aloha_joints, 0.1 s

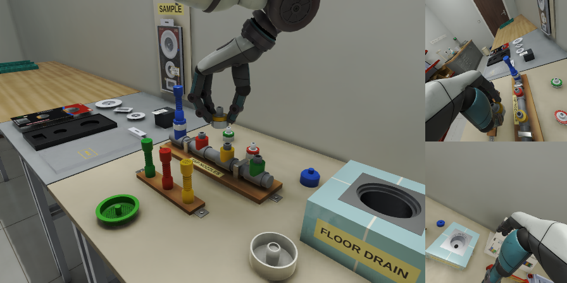R joints 153 31 -78 105 83 -98 72, 694 1 355, 0 0 -100, 100 0 0, 119, tips 21 -14 152, 30 130 154, 6 130 155. L joints 2 142 25 97 111 -101 148, 686 449 172, -2 1 -100, 51 -86 -2, 26, tips 21 -34 153, 34 -80 154, 9 -81 154. Torso joints 277. Base. Camera 311 22 379, 57 69 -43, 77 -64 0
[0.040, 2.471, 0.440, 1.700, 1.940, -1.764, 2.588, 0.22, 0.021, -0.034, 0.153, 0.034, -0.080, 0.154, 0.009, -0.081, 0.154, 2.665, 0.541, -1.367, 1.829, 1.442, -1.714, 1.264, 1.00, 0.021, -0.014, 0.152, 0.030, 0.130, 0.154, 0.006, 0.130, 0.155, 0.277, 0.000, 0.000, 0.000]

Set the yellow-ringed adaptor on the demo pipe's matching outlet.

[-0.008, 2.500, 0.448, 1.606, 1.941, -1.756, 2.567, 0.09, 0.024, -0.058, 0.146, 0.032, -0.068, 0.151, 0.008, -0.070, 0.150, 2.665, 0.541, -1.367, 1.830, 1.444, -1.715, 1.265, 1.00, 0.021, -0.014, 0.152, 0.030, 0.130, 0.154, 0.006, 0.130, 0.155, 0.277, 0.000, 0.000, 0.000]
